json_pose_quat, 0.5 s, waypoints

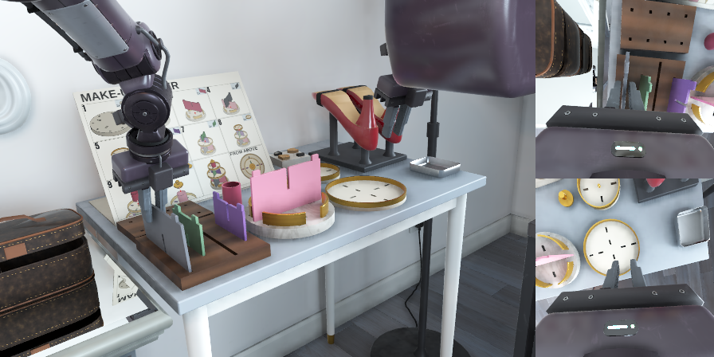R 386 -156 152, 34 -3 -94, -9 -100 0, 20. L 422 363 90, 33 -2 -95, 9 -99 5, 14. Base. Camera -330 567 389, 82 -47 -32, -51 -86 -6
{"right": {"position": [0.386, -0.156, 0.152], "rotation": [0.008, 0.984, -0.042, 0.172], "gripper": 0.020}, "left": {"position": [0.422, 0.363, 0.090], "rotation": [0.018, 0.985, 0.047, 0.164], "gripper": 0.014}, "base": [0.000, 0.000, 0.000]}

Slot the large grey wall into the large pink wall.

{"right": {"position": [0.386, -0.155, 0.152]}, "left": {"position": [0.421, 0.364, 0.102], "rotation": [0.017, 0.985, 0.047, 0.165], "gripper": 0.000}}
